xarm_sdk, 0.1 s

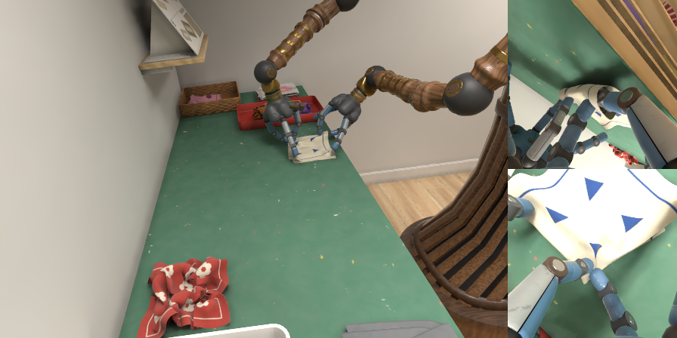R 711 -254 31, -26 0 -97, 97 2 -26, 0, tips 0 -11 179, 140 0 161, 0 7 175, -141 0 161. L 582 -257 35, 71 2 -71, -71 -1 -71, 0, tips 0 11 179, 139 0 161, 1 -7 175, -140 0 160. Base. Camera 869 934 644, 0 -85 -52, -99 7 -10
right.set_servo_cartesian([710.8, -254.3, 30.8, -165.0, -0.1, 91.2])
right.set_gripper_position(0)
right.move_thumb(0.0, -11.0, 179.0)
right.move_index(140.5, -0.2, 160.6)
right.move_middle(0.4, 7.0, 175.4)
right.move_ring(-140.5, 0.0, 160.5)
left.set_servo_cartesian([582.1, -257.4, 35.2, -134.9, 0.1, -88.8])
left.set_gripper_position(0)
left.move_thumb(0.0, 11.3, 179.1)
left.move_index(139.5, 0.2, 160.8)
left.move_middle(0.8, -6.8, 174.6)
left.move_ring(-140.4, -0.1, 160.3)
base.move(0.0, 0.0, 0.0)

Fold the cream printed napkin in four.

right.set_servo_cartesian([710.5, -258.7, 29.9, -165.1, 0.0, 91.2])
right.move_thumb(0.0, -5.2, 175.8)
right.move_index(140.8, -0.2, 160.0)
right.move_middle(0.0, -0.3, 170.7)
right.move_ring(-140.5, 0.0, 160.6)
left.set_servo_cartesian([581.5, -262.4, 35.0, -135.0, 0.0, -88.8])
left.set_gripper_position(2)
left.move_thumb(0.0, 5.2, 175.6)
left.move_index(140.0, 0.2, 160.3)
left.move_middle(0.1, 2.9, 168.3)
left.move_ring(-139.9, -0.1, 160.0)
base.move(-0.2, -0.1, 0.0)
